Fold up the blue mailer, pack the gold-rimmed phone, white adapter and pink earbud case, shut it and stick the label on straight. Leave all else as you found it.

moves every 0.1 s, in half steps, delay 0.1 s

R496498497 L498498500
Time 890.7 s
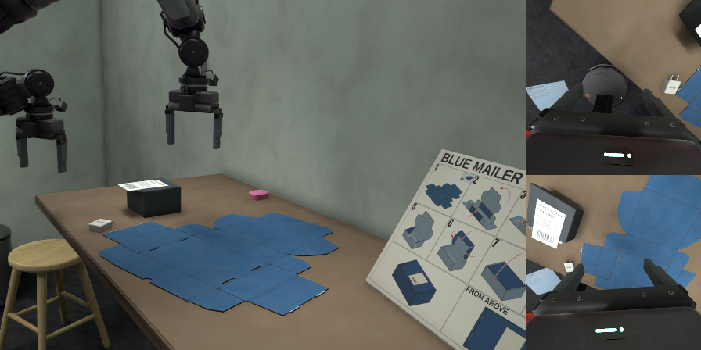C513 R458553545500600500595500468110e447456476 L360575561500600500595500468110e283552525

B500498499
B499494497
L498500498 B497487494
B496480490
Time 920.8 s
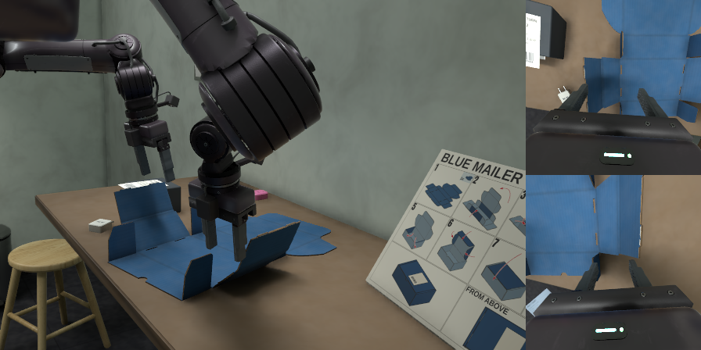C513 R484583454507598521581507442056e499508365 L443567524519597513566497425092e356502513

R462500513493454495500 L564508472511550506500e564500503
R462500513491454495500 L557516469510550503500
R462500513491456493500 L546530472504550499500
R462502515491456493500 L540540475499550496500
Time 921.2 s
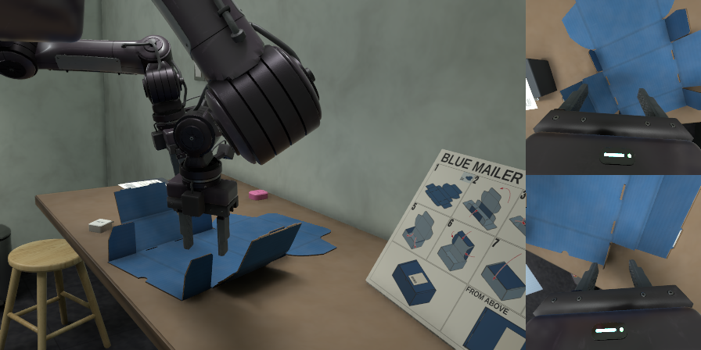C513 R476582456504599516596501472056e499511372 L459569519519597514534507406092e370501515

R463502517491454495500 L535546479497550495500
R465502517493454495500e500504557 L533550480497550494500
R466502515493456495500e510494562 L531552480495550493500
R466500515491456495500e517486571 L531552478495550493500
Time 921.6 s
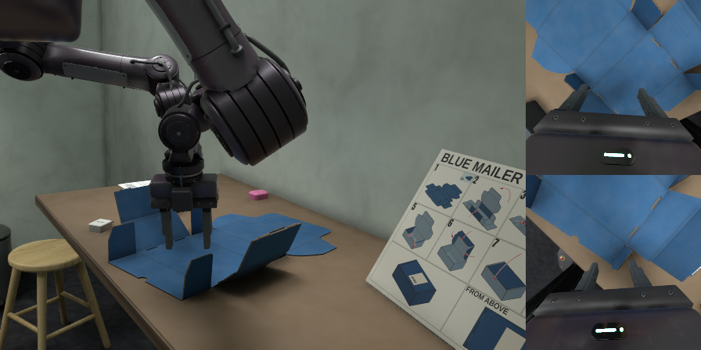C513 R468583459504599511600495506056e498513383 L467579514526597503496505400092e374501514

R466500515491454493500e516480577 L531550478495552493500
R466504514493454493500e514476575 L527550477495550493500
R466508514493456495500e510474574 L527550479495548495500
R466516515491456495500e504472575 L525552479497546495500
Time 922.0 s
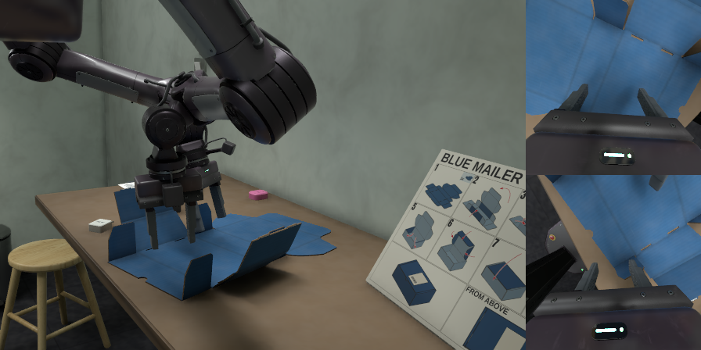C513 R460584463506600507591492541056e501509399 L474591510528595488458501409092e383502512

R470536516493460495500e493480566 L518550486499534496500
R476556515495466495500e482494544 L509548491498518498500
R487568508496478497500 L503536494498508498500
R497572506 L499524496
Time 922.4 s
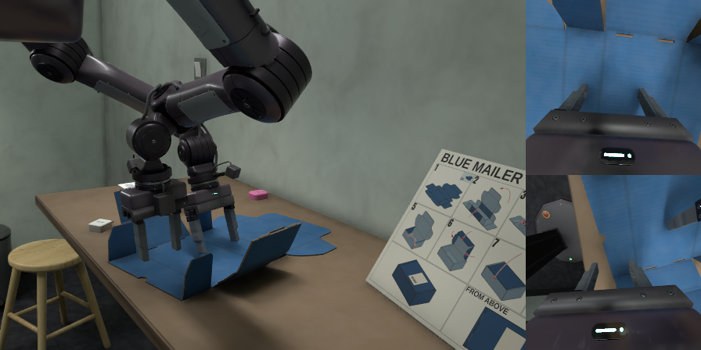C513 R454592467509600503574492567056e499505413 L479603507526594479437500423092e396501507

R502560502e485516494 L496522497502500500500
R506542503 L494530497
R506522503
L494530497
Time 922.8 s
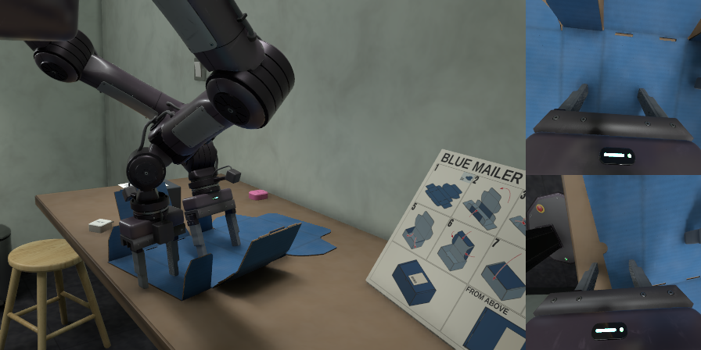C513 R454605467509600503571492570056e495508413 L479604507527594477435500424092e400501505

hold
hold
R508506515 L490530497
R514504528 L484530496
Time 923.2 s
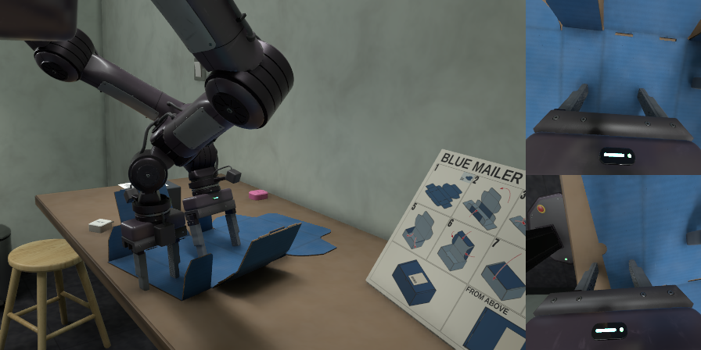C513 R454605468508600502571493570056e495508413 L479604507527594478435500424092e400501505

R519504535502504498500 L481530491
R518502529 L477530489
R511496520 L478530487
R512490518
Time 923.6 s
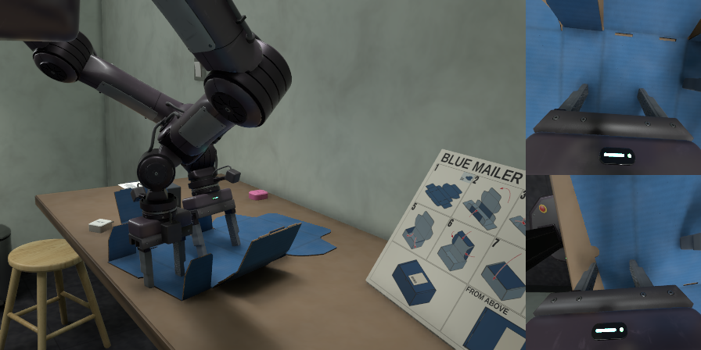C513 R456605471506600500571496571058e494507415 L479604507527594478435501424091e398501506

R513482520510504499500
R513478520514502504507
R513476524522496515500 L479532489
R513476526531490524500 L481532491
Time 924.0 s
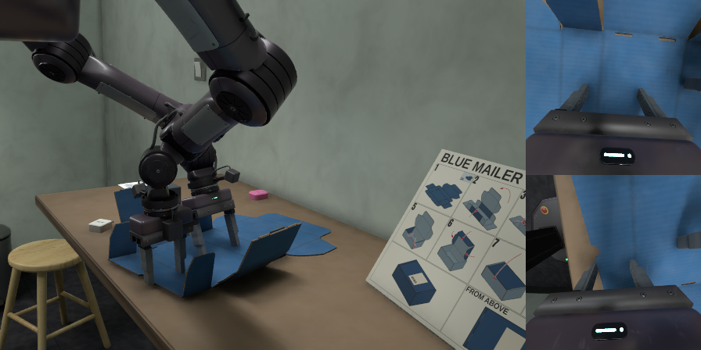C513 R456603471504600502570496571059e497507413 L479604507528593477436500423090e398501506

R515472526533488523500 L483532494
R512472518526488518500 L484532496
R507472511515494508500 L486532498
R510472514506500499500 L488530502
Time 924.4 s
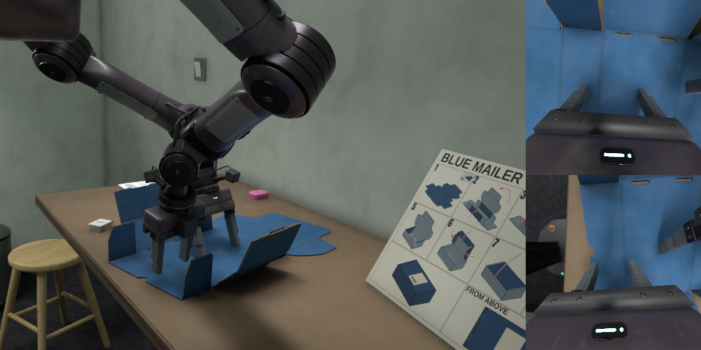C513 R458598475486597522564492576056e507502402 L479604507527593477436500423090e398501506

R514476518499504492500 L491530505
R517482521493504491500 L493530507
R514500516482502498500
R509514511473500504500 L493530507
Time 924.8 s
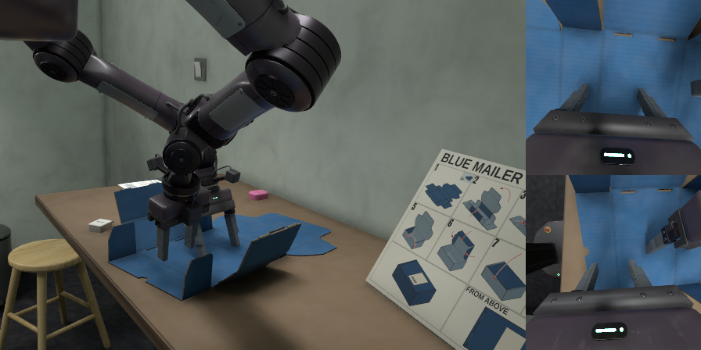C513 R460593478490597523565489575056e508500403 L479604507527594477436500423090e400501505

R501512504481498505500
hold
hold
hold
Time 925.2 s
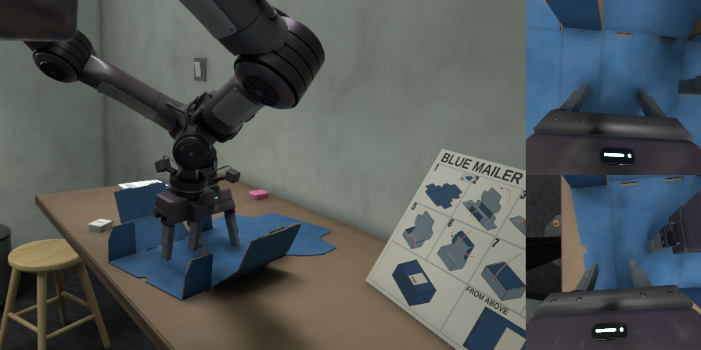C513 R461595479488599510564500577056e505501411 L479604507527593477436500424090e400501505

hold
hold
R503502505
R505504507
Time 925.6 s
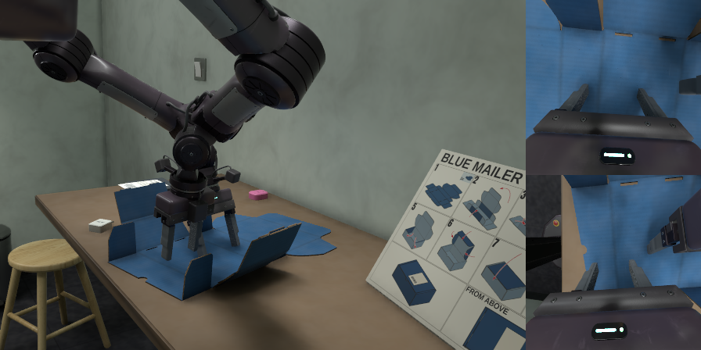C513 R461595479488599511564500577056e505501411 L479604507527594477436500424090e400501505

hold
hold
hold
R497504495497504495500
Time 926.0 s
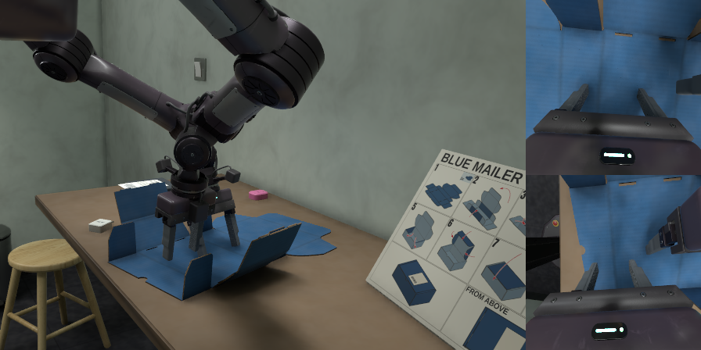C513 R462595480488599511564500577056e505501411 L479604507527594477436500424090e400501505

R490506486495506489500
R479508475492510483500e486508514
R474512466491512479500
R474522468491512479500
